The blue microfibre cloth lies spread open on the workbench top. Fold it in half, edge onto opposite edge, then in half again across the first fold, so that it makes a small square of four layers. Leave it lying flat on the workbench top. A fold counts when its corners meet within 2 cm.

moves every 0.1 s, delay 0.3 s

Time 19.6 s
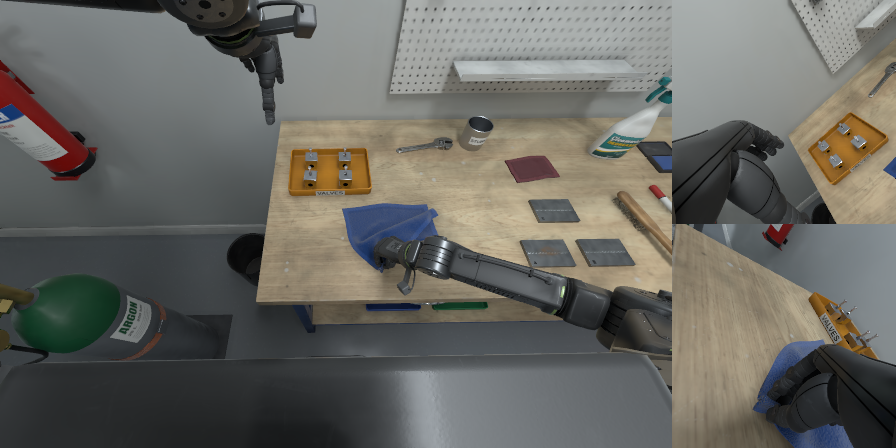C559 R533665317500600500432499573002t512528605i521543606m506544606r492534556l482533550e609596263 L478561341500600500501500400081t513510603i518411604m503410605r489410602l476412586e410505286

R499485502499502499500r500500498l501500498
R496475506498504498500r500500498
R494470510497506497500r500500498l500500498
R490468515496509496500r500500498l500500498
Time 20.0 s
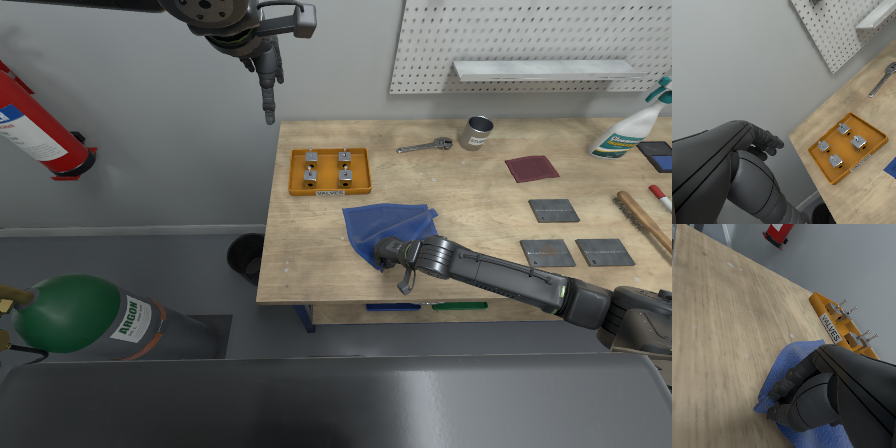C559 R533665317500600500432500573000t512530605i521543606m505544605r492534553l482533548e609596264 L478561341500600500501500400081t513510603i518411604m503410605r489410602l476412586e410505286

R488470519495511496500r500500498
R488475521494512495500r500500498l500500498
R489481520494511496500r500500498
R492488513496507497500r500501498l500501499
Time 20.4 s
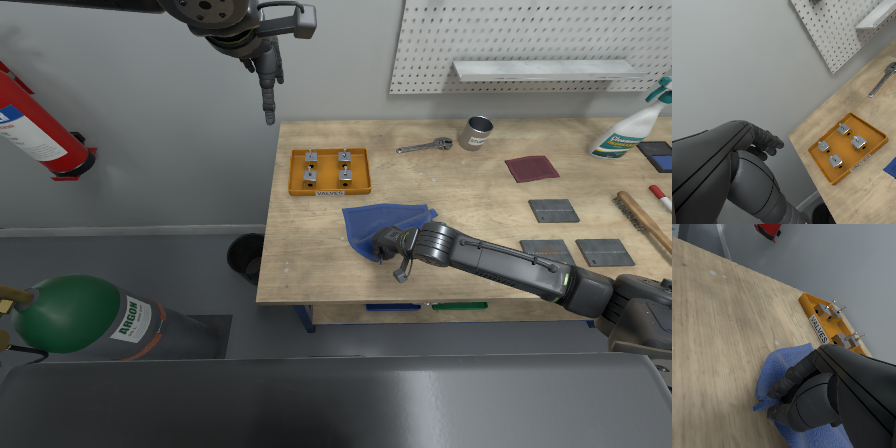C559 R531655321503600497437504578000t512531605i521543606m505544605r492534551l482533546e608594268 L478561341500600500501500400081t513510603i518411604m503410605r489410602l476412586e410505286

R496494505
hold
Rr499501499l500501499
hold
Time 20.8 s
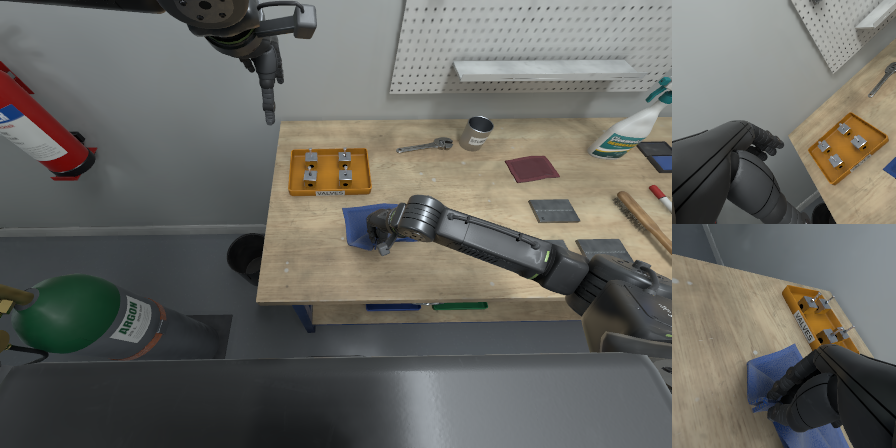C559 R527648327506599489448513585000t512531605i521543606m505544605r492534548l482533544e602595275 L478561341500600500501500400081t513510603i518411604m503410605r489410602l476412586e410505286

hold
Rr500501499l500501500
R500500500
hold
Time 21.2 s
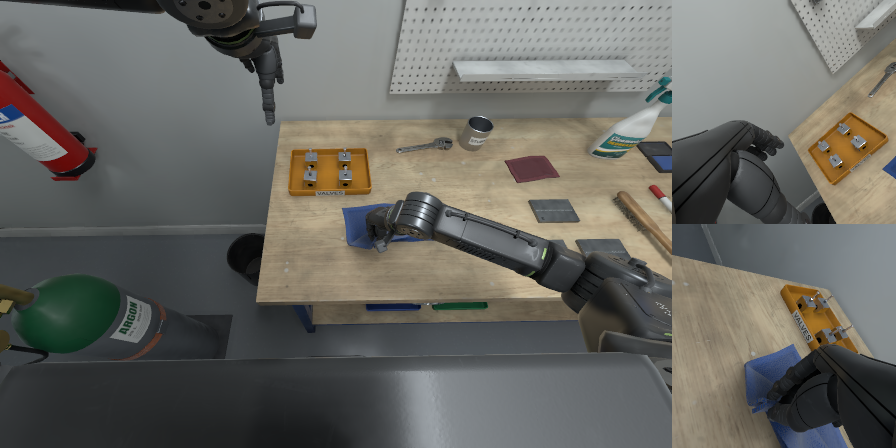C559 R527648328507599489449513585000t512531605i521543606m505544605r491535547l482535543e602595276 L478561341500600500501500400081t513510603i518411604m503410605r489410602l476412586e410505286

hold
hold
R495495508497505498500
R490492518494511497500
R485490526492515496500e471497532
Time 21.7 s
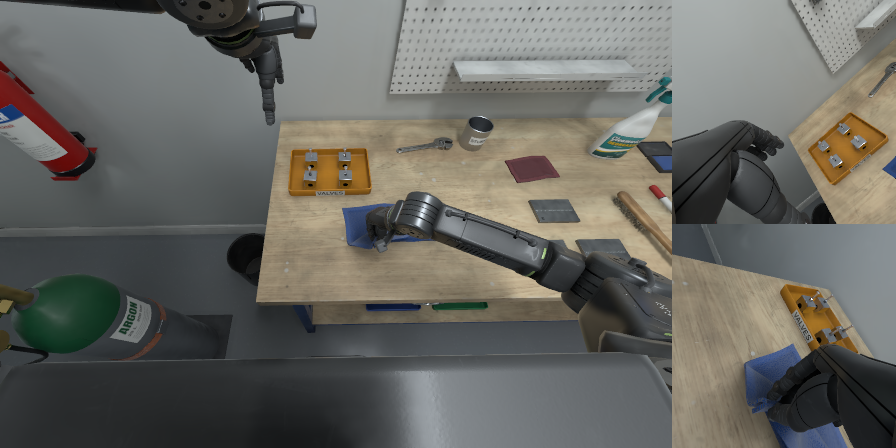C559 R527648328507599489449513585000t512531605i521543606m505544605r491536547l482535543e602595276 L478561341500600500501500400081t513510603i518411604m503410605r489410602l476412586e410505286

R484492529491516496500e469491536
R483495530490517496500e467487537
R484500529490517496500e465486535
R484505529490517497500e463484533
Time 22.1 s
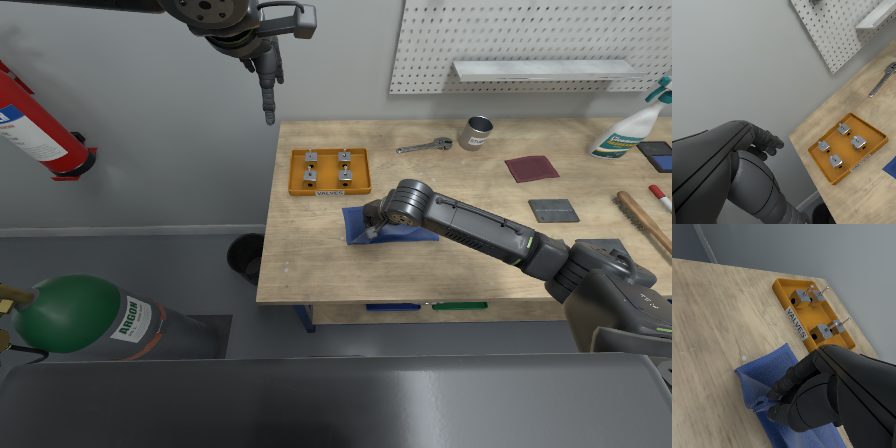C559 R525646333508598482458519589000t512531605i521542605m505544605r491536547l482535543e596595282 L478561341500600500501500400081t513510603i518411604m503410605r489410602l476412586e410505286

R484511529490517497500e461483531
R486520527491516498500e461485526
R488527524492514499500e461489521
R492529517495510499500e467497512
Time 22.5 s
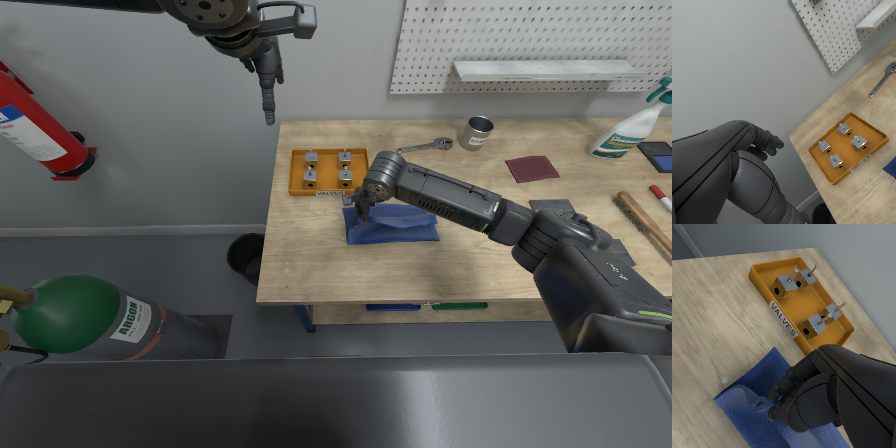C559 R519646343507594468478533592000t511530605i521542605m505544605r491536547l482535543e585591294 L478561341500600500501500400081t513510603i518411604m503410605r489410602l476412586e410505285

R496527510498506500500e475503506
R499518503500503500500e486505501
hold
R501502499
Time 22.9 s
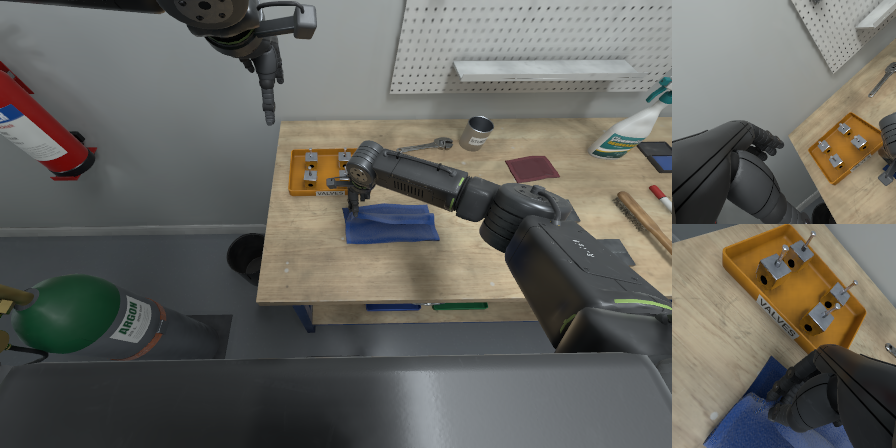C559 R515655351503590457495543590000t511530605i521542605m505544605r491536547l482535543e572586301 L478561341500600500501500400081t513510603i518411604m503410605r489410602l476412586e410505285

hold
hold
hold
hold
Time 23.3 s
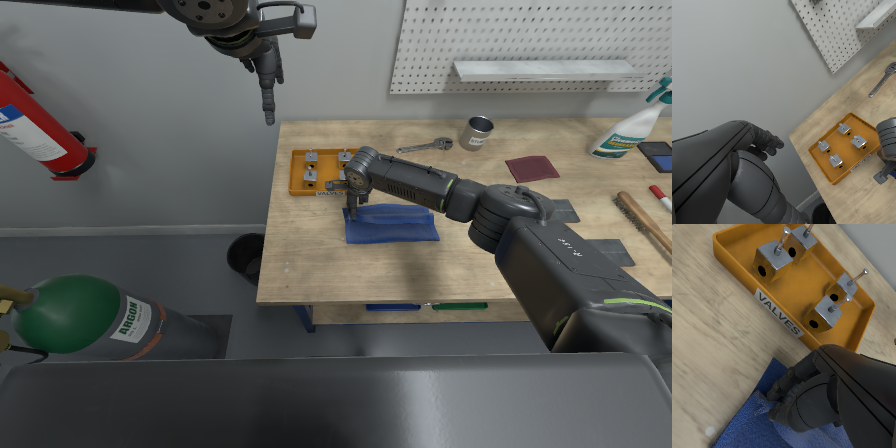C559 R514659353502590456497544590000t511530605i521542605m505544605r491536547l482535543e568588302 L478561341500600500501500400081t513510603i518411604m503410605r489410602l476412586e410505285

R500498498
hold
hold
R501499499
hold
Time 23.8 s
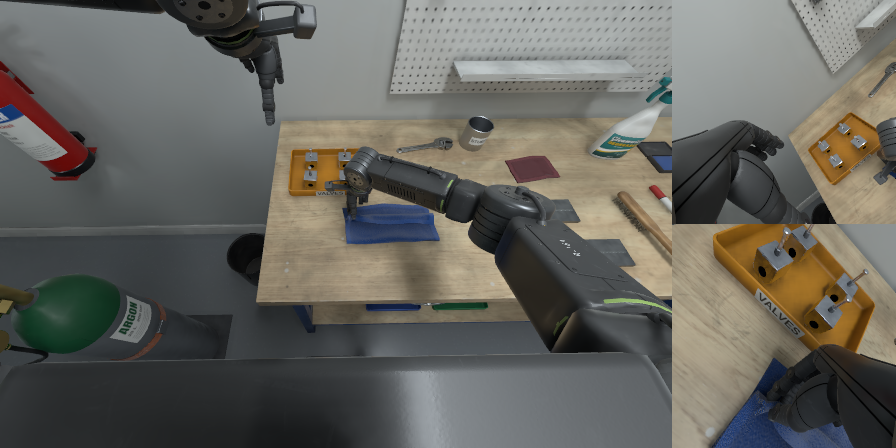C559 R514659353502590457497543590000t511530605i521542605m505544605r491536547l482535543e569588302 L478561341500600500501500400081t513510603i518411604m503410605r489410602l476412586e410505285

hold
Rt503516495
Rt502510496i498499499m500499498r500500501l500500501
Rt502498499i500509501m500508500r500499503l500499503
Rt502489499i500516500m500515500r500498507l501497505
Rt502486500i500518500m500516501r500499505l501498504
Ri499513499
Rt500495500i499505499m500504500r500500502l500500501
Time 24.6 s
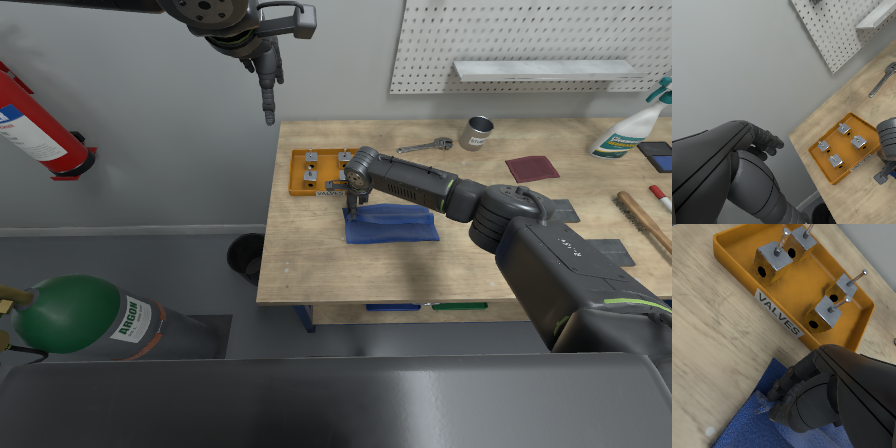C559 R514659353502590457497543590002t511531605i520545606m505546604r491536548l481535544e569588302 L478561341500600500501500400081t513510603i518411604m503410605r489410602l476412586e410505285

Rl500500501
R500498499i500499500r500500502l500500501
R500490502501500500500l500500501
R500479506502500500500r500500501l500500501
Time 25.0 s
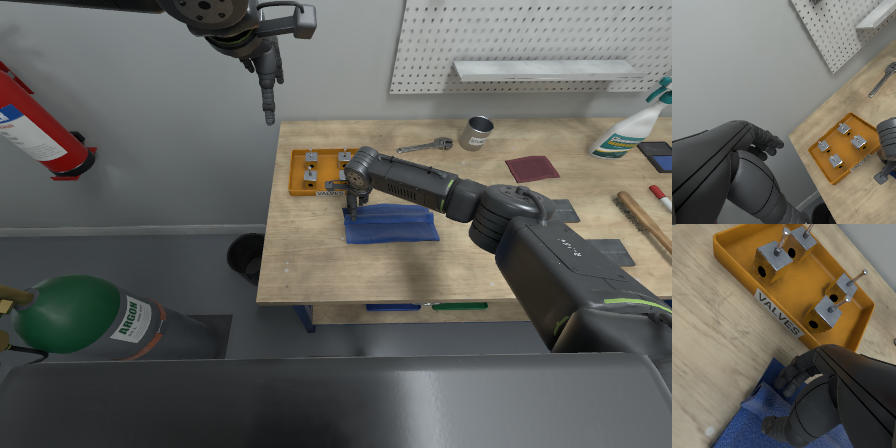C559 R514659353502590457497543590030t513518604i520561605m505561605r492534553l482533548e569588302 L478561341500600500501500400081t513510603i518411604m503410605r489410602l476412586e410505285

R502470508503499500500
R504466507505497500500l501500501e511482507
R512471498506492501500e525479504
R521480486507486501500
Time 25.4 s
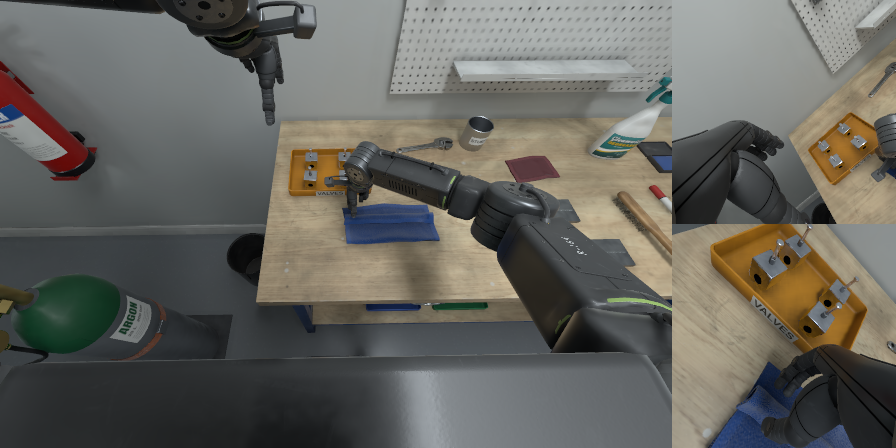C559 R514655354502591458497542591030t513518604i520560605m505561605r492534555l482533549e569586302 L478561341500600500501500400081t513510603i518411604m503410605r489410602l476412586e410505285

R527490476507481501500
R530496472507480502500
R530501473508479502500
R530503475508480503500
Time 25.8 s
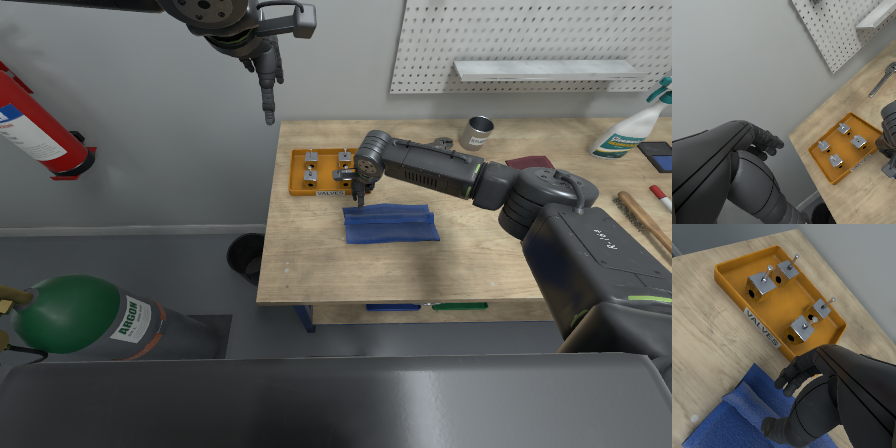C559 R518646354504593464489536593030t513518604i520560605m505561605r492534555l482533550e578580303 L478561341500600500501500400081t513510603i518411604m503410605r489410602l476412586e410505285

R529504478508480504500
R529506479508480504500
R528506481508481505500
R526506483507482505500
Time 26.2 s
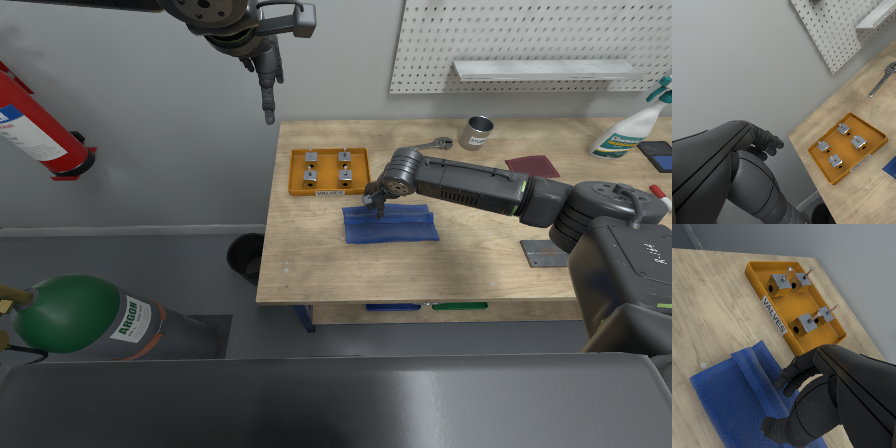C559 R528646346510597476465526590030t513518604i520560605m505561605r492534555l482533550e594579295 L478561341500600500501500400081t513510603i518411604m503410605r489410602l476412586e410505285

R518504488505488504500
hold
hold
hold
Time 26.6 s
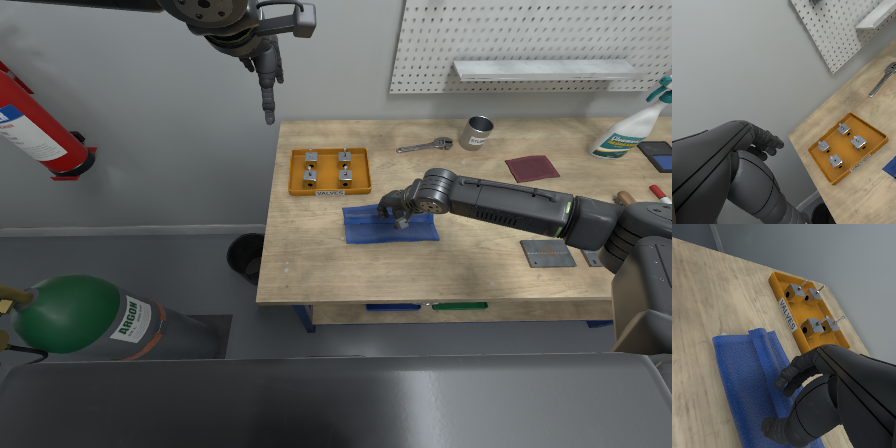C559 R539648339508599489442514580030t513518604i520560605m505561605r492534555l482533550e606577286 L478561341500600500501500400081t513510603i518411604m503410605r489410602l476412586e410505285

hold
hold
R500510499t500504500i500496500m500495500
R500521499t500510500i500490500m500490500
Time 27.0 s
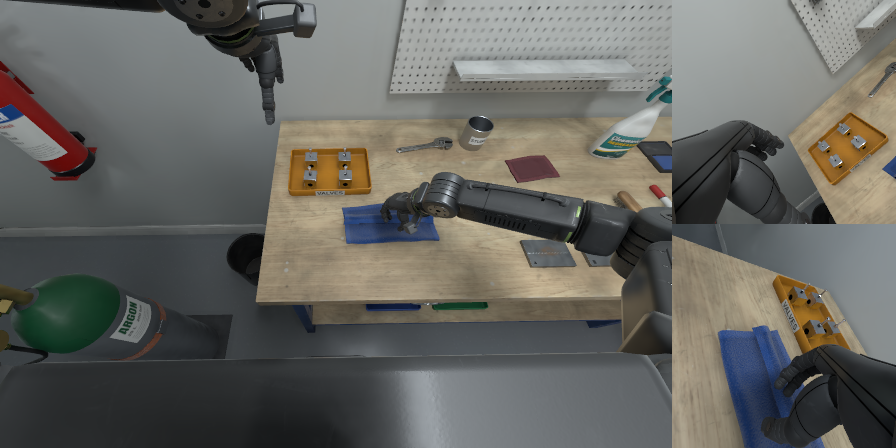C559 R540649338507599491440512579030t513518604i520560605m505561605r492534555l482533550e608577283 L478561341500600500501500400081t513510603i518411604m503410605r489410602l476412586e410505285

R500528499t500504500i500499500m500499500
R499526500t499500500i500499500m500499500
R499521507t500503500i500497500m500497500
R499515515i500496500m500495500
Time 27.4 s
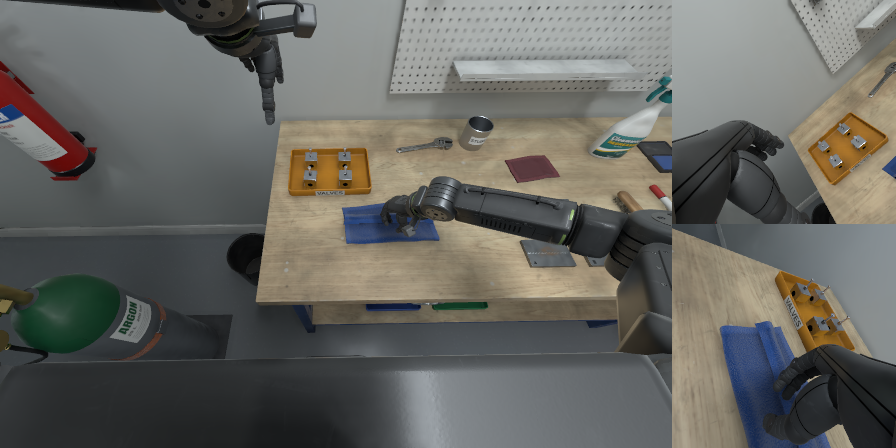C559 R540653339508599491440512579019t513523604i520555605m505555605r492534555l482533550e608578283 L478561341500600500501500400081t513510603i518411604m503410605r489410602l476412586e410505286

R499509524i500495500
R499503530t500503499i500498499
R498500534t500507498i499496499m500497499r500500499l500500499
R498498535t500501500i500499500m500499500r500499500l500499500
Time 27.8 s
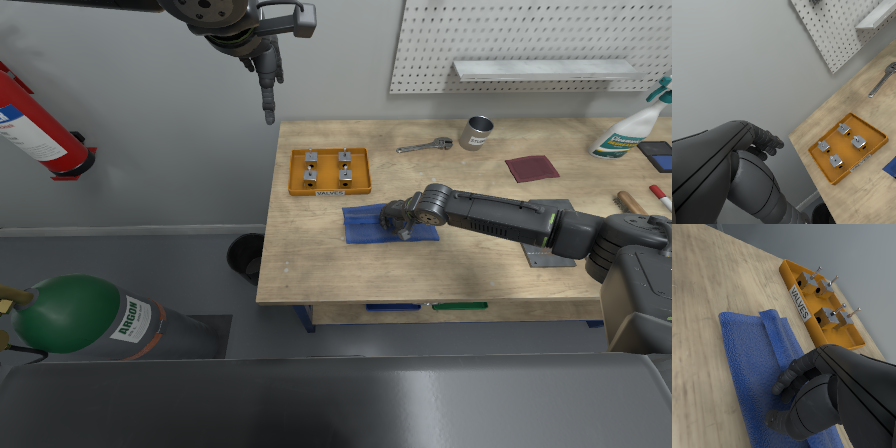C559 R540661342507599490440512579013t513526604i520553605m505552605r492534555l482533550e604582285 L478561341500600500501500400081t513510603i518411604m503410605r489410602l476412586e410505286

R498498535t500503499i500498500m500498499r500500499l500500499
R498496534t501506498i500497499m500496498r500500498l500500498
R498486528t500498501i500501501m500501501r500500501l500500501
R500475521501498500500i500502501m500502501l500500501
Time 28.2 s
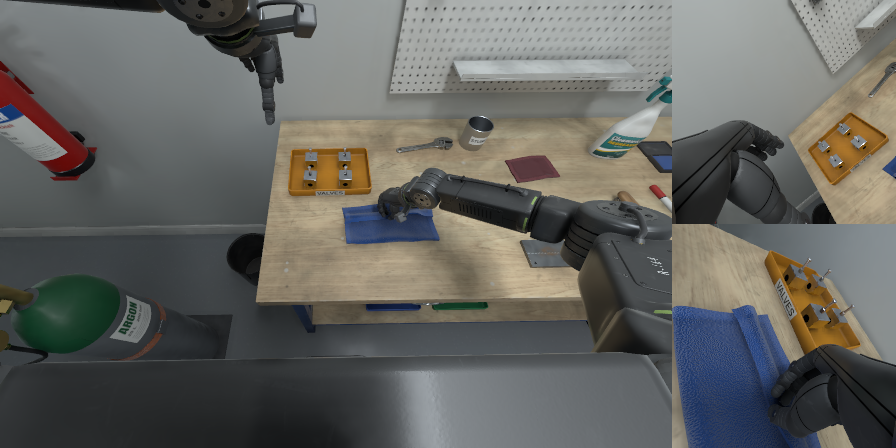C559 R539661354507599490440512579007t513530603i520550605m505550605r492534555l482532550e598582290 L478561341500600500501500400081t513510603i518411604m503410605r489410602l476412586e410505285

R505468510501494500500
R511468501502488501500e514483498
R517476493503483502500e519486493
R521486488503480503500
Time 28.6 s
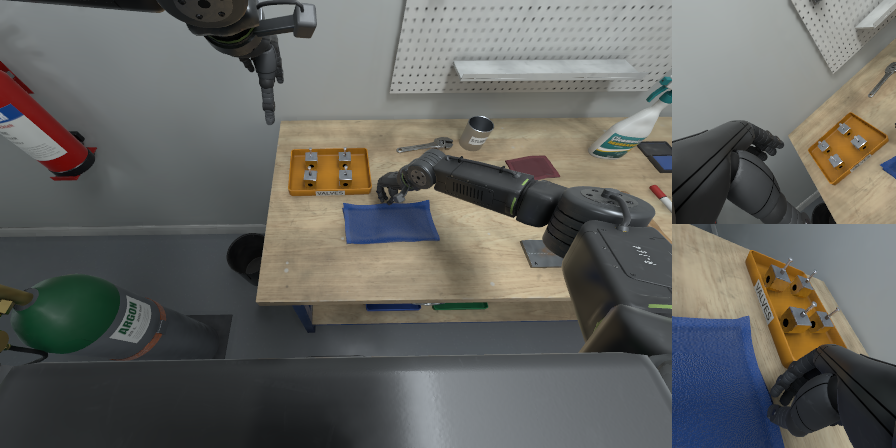C559 R539656364508599491439512578008t513530604i520550605m505550605r492534555l482533550e592581295 L478561341500600500501500400081t513510603i518411604m503410605r489410602l476412586e410505285

R522493486502478504500
R523497485502477504500
R523498484502477504500
R523499484502477503500
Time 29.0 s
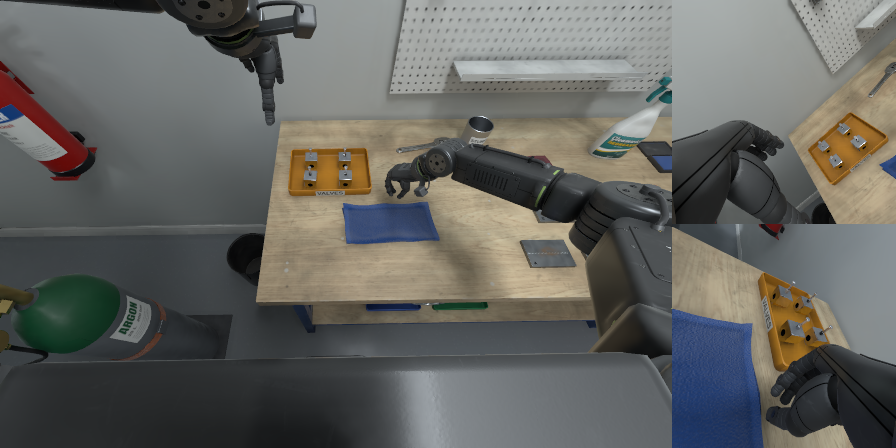C559 R545649362507600495424508564009t513528604i520551606m505551605r492534556l482533550e598576293 L478561341500600500501500400081t513510603i518411604m503410605r489410602l476412586e410505285

R522498484502477504500
R522498485501477504500
R522499485501477504500
R523499485501477504500
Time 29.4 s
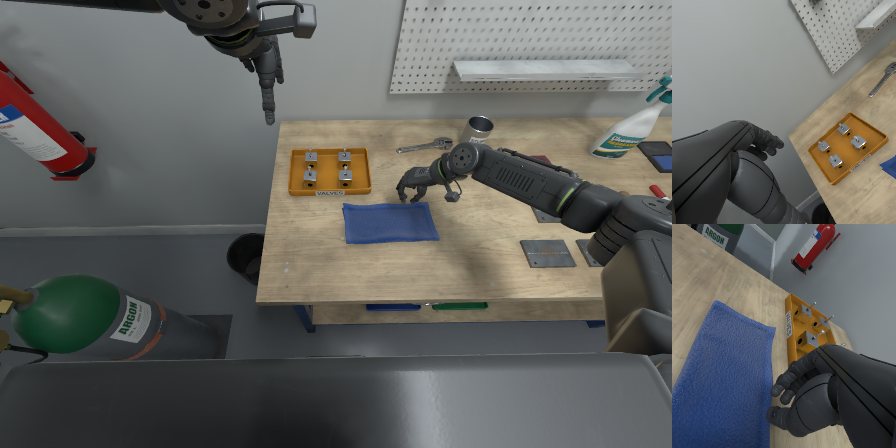C559 R553648357503600499409503541009t513528604i520551606m505551605r492534556l482533550e604577288 L478561341500600500501500400081t513510603i518411604m503410605r489410602l476412586e410505285

R523499485501477504500
R521498486500478504500
R514498490500485503500
R506499495500492501500
